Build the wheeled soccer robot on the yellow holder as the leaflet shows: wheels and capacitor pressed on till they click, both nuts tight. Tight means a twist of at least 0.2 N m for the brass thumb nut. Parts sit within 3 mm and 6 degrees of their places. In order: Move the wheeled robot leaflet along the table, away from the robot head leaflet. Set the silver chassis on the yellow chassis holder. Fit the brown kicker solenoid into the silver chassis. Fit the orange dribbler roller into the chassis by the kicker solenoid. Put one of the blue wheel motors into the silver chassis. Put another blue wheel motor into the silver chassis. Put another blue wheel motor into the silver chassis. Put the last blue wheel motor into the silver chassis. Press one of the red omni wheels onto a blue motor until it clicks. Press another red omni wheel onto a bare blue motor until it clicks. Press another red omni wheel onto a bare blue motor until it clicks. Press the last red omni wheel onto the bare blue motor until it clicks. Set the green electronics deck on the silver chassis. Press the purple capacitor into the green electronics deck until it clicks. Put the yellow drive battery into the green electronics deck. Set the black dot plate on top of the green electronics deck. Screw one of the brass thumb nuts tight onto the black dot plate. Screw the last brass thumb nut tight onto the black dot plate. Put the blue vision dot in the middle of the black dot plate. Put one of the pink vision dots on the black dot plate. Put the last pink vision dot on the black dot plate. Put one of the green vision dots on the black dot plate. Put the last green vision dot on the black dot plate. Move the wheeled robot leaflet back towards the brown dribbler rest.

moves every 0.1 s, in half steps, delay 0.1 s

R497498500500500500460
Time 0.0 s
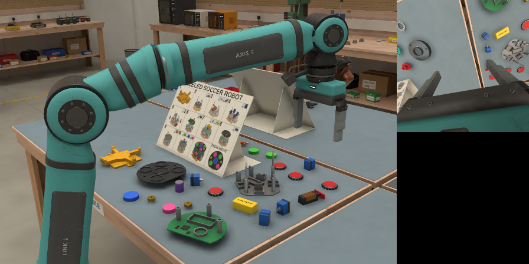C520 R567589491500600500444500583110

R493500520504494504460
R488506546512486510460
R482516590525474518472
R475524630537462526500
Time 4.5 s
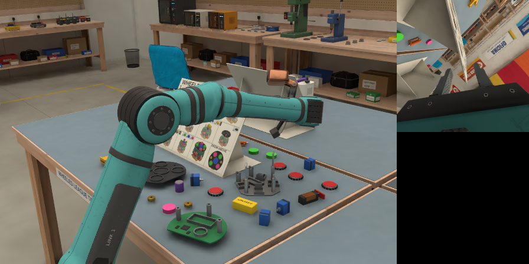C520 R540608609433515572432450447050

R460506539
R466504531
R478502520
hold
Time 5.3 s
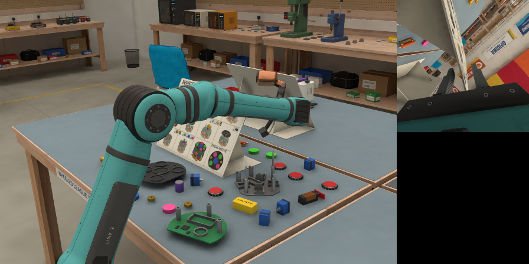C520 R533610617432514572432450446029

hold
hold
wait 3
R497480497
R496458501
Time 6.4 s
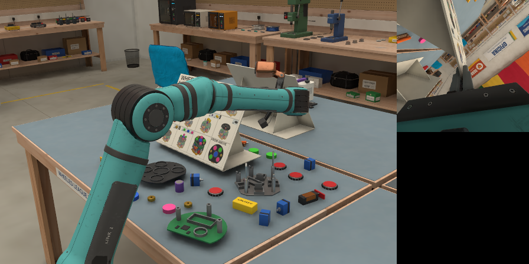C520 R532602619433517572431450447003

R435470613
R434490617
R441506605
R452514584
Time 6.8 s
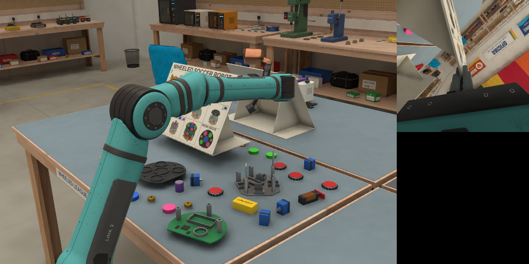C520 R523595636433516572431451447003

R468512551
R482506525
R494498505
hold
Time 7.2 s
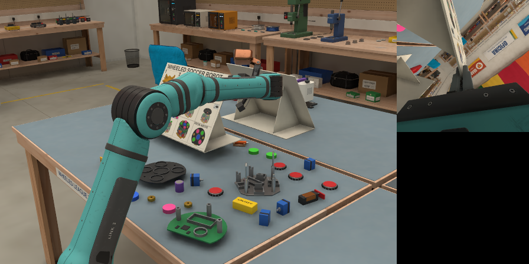C520 R517598647433516572431450447003

hold
hold
B500506500
R499494496504500504500 B500516500
R497496500 B500529500
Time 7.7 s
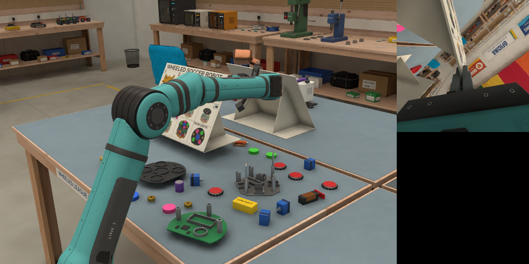C520 R517598648433516572431450447003

B500540500
B500549500
B500557500
B499563500
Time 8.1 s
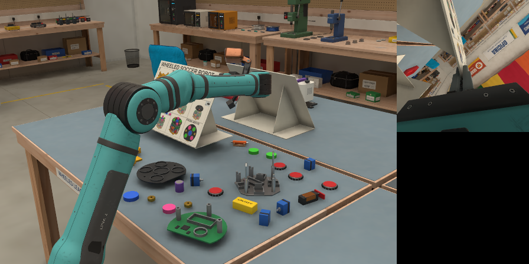C520 R508598660432515572432450446003

B499568500
B500570500
B500570500
B500567500
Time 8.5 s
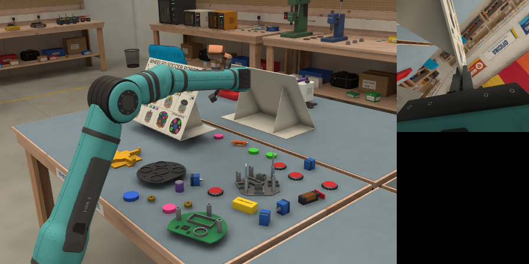C520 R493598683433515572432450446003

B500562500
B500555500
B499547500
B499537501
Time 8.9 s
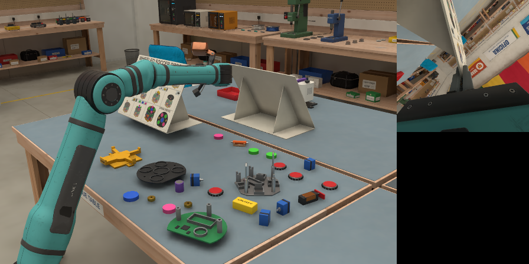C520 R478598705433515572432450447003

B500525501
B500513500
hold
hold
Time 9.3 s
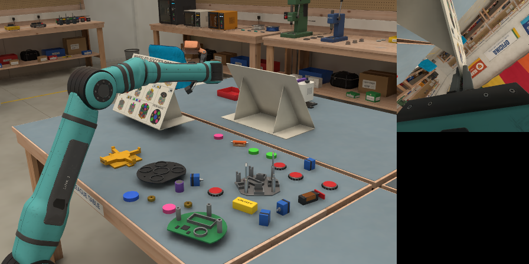C520 R471598714432515572432450446003

hold
hold
R489496515
R478496536
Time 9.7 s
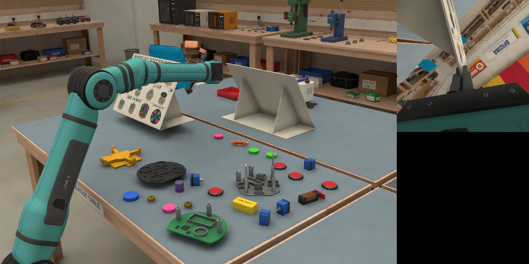C520 R471598714433515572432450446003

R460498569
R444502596
R435504616
R432510621
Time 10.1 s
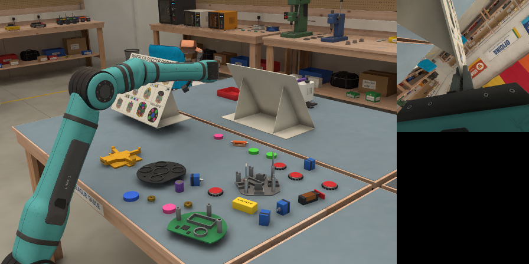C520 R467598723433515572432450447003

R440522603
R454536580501500504500
R471540545
R485538522
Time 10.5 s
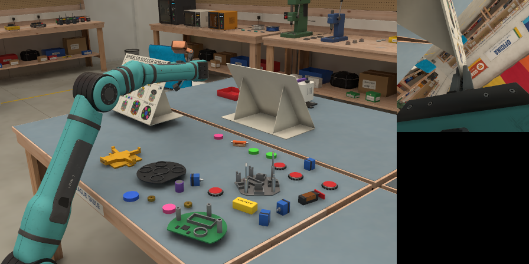C520 R457602742433515572432450447003

R496522504
R499510499503500503500
hold
hold
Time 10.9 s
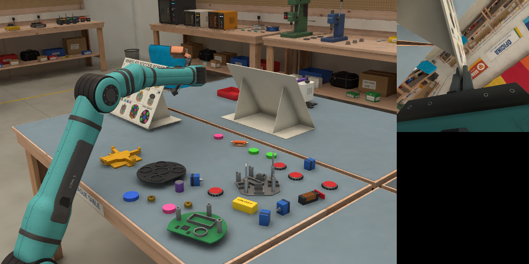C520 R455608745433515572432450447003

hold
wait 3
R502492496
hold
hold
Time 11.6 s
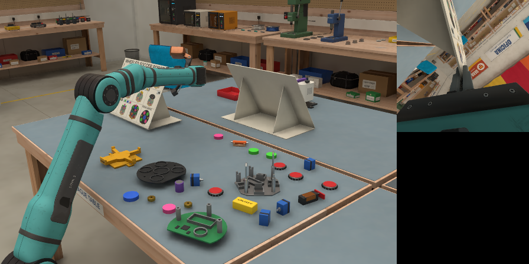C520 R455608745433515572432450447003

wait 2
R499496496
R499500496
R499504496
R500508497
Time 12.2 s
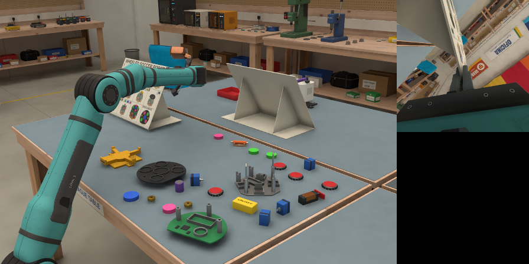C520 R456608744433515572432450447003

R500508497
R500508497
R499506499
hold
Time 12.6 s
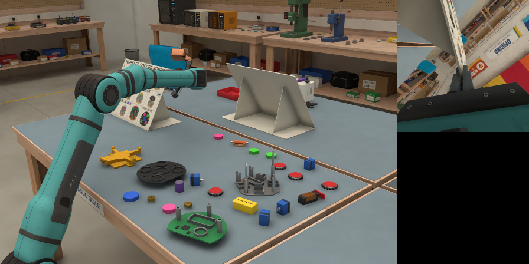C520 R456610744433514573432450446003

R499496499
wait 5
R497496497499500499540
R497496497499500499540
R497496497499500499529
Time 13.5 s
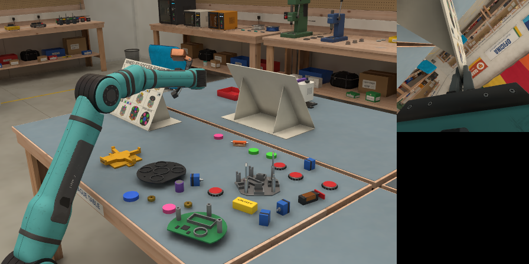C520 R456610745433514573432450447015

hold
R508496490
R524492473
R548488446497500503500
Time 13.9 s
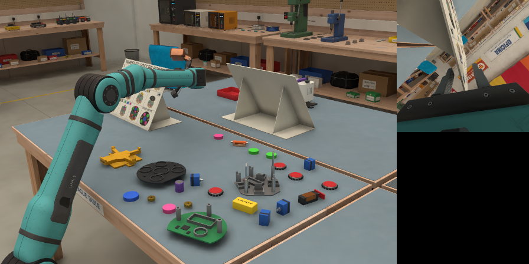C520 R455610745433515573432450447044

R575484413488502505500
R590486388474504507500
R594494366454508515500
R589506354437514520500
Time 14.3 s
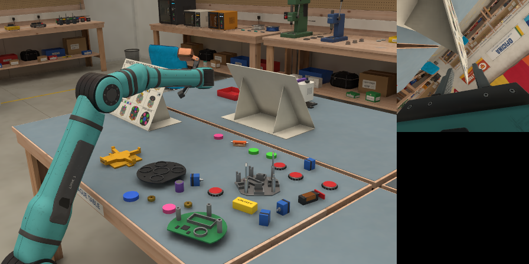C520 R466608733433517572433445450044

R582516347425518522500
R575520342423524522500
R574522341423528522500
R576522339424532520496
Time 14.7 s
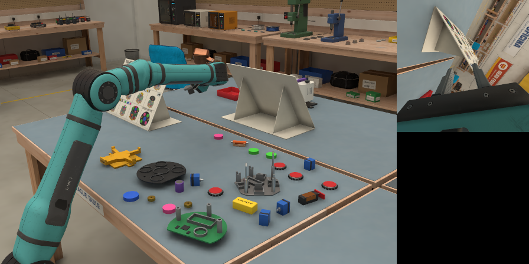C520 R479611709436535568438424481044

R577522338424534518500
R577524338426538516500
R576522339427542515500
R576524339430546512500
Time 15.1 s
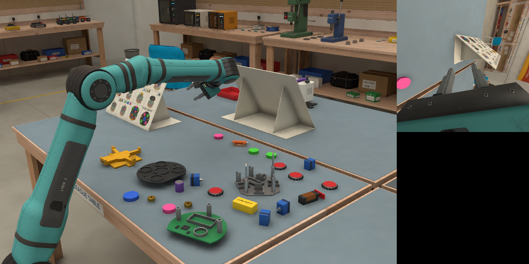C520 R491614683443555561448418525040

R577522338432548511500
R577522338433552510500
R577522338435556505500
R577520338436558504500
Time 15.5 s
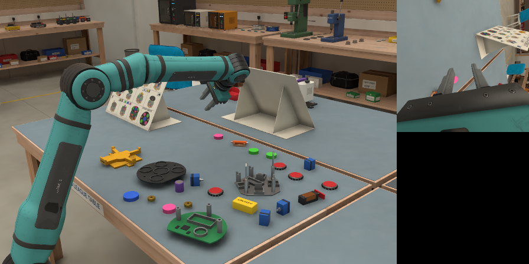C520 R504619657452572551468432566040

R577520338439560501500
R579520337442562499500
R579520337445564496500
R577518338448566493500
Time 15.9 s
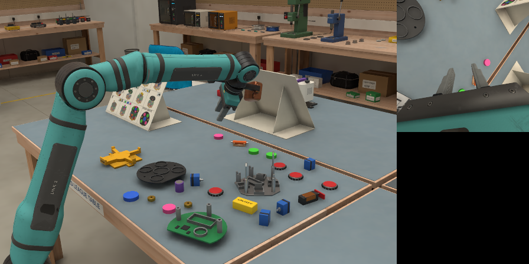C520 R516622631465586538497459591040

R578518339449568492500
R578518339452570489500
R579516337454570485500
R577520341457570482500
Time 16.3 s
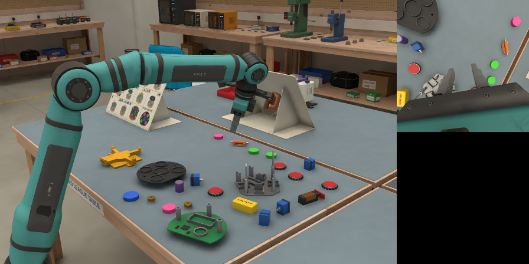C520 R528626604479595523532485593040

R572526351463568480500
R563536373468560480500
R544542409477548483500
R527540446484534488500
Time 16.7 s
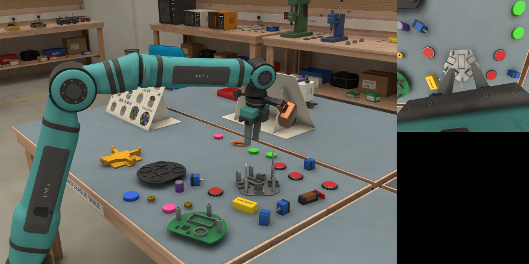C520 R540630579493599508565499576040

R513526475
hold
R499502499497502497500
hold
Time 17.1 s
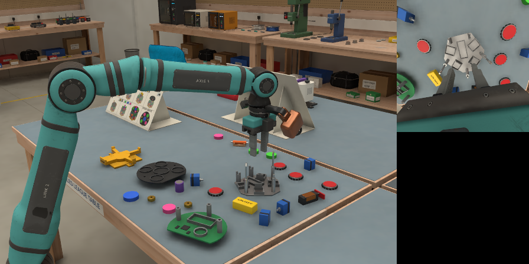C520 R544635572499600501575500566040

hold
hold
hold
R499496501
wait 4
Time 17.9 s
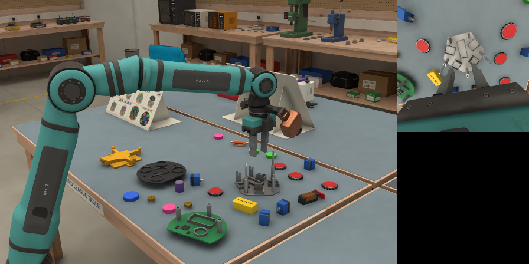C520 R544635572499600501576500566040

R497500503
hold
hold
R496498501
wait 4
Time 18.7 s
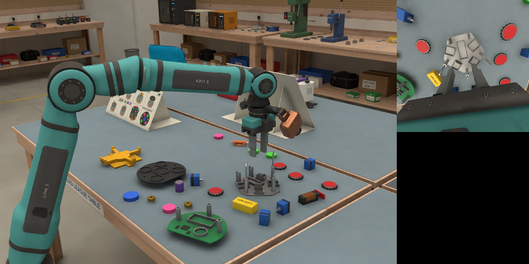C520 R544636573499600501576500566040

hold
R499518501499500499500
R500544503
R500582503
R500606503
R499612501
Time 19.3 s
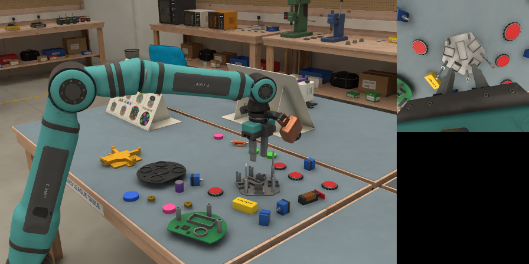C520 R544642573500600500575500566040

R499600501
R497574500
R496550501
R496528501
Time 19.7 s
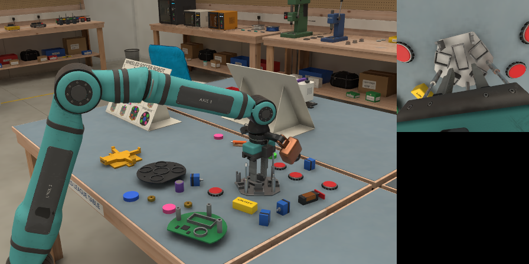C520 R544659573500600500575500566040

hold
R497502500
hold
hold
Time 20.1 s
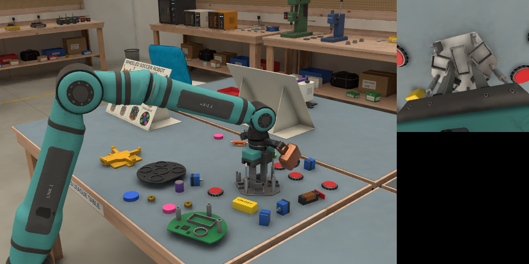C520 R544663573500600500576500566040

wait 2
R499500501
R499502501
R499504501
R497506500
R497506500
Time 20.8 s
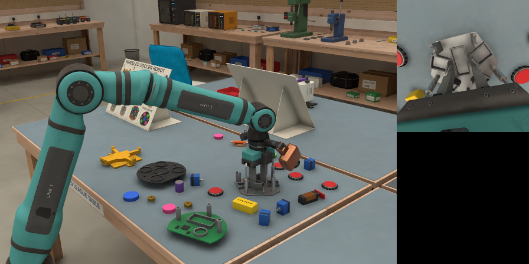C520 R544664573500600500576500566040

hold
R497496500
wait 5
R500496500499500499500
R500496500499500499460
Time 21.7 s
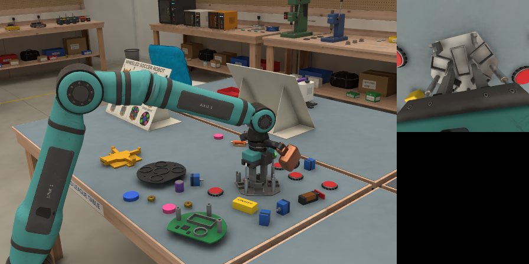C520 R544664573500600500576500566040

hold
R497496500
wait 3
R493470504500496500500
R483446508500488500500
